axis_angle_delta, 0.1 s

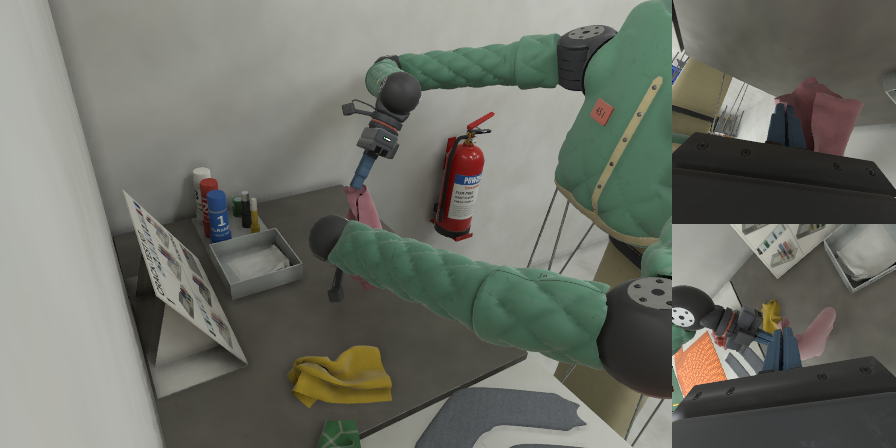R 688 -60 356, 47 31 -83, 3 -94 -34, 2. L 674 50 196, -49 -43 -76, 67 -74 -2, 2. Base. Camera 915 819 838, -17 -82 -55, -98 18 3

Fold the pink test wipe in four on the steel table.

right position: 0.3 -0.8 -0.1; rotation: -0.08 0.56 -0.83 7.3; gripper: 0.4
left position: -0.3 1.2 1.4; rotation: 0.40 -0.44 0.80 9.3; gripper: 0.0
base: 0.0 0.0 0.0
